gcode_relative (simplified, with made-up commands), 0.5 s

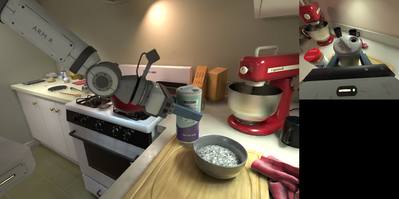R 682 344 248, 78 44 -43, 49 -87 -1, 58. Camera 747 -29 418, -41 84 -35, 91 42 -6

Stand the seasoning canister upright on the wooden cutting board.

G91 G1 X25.1 Y-26.5 Z-97.9 A0.1 B-0.2 C-3.2 S55.7
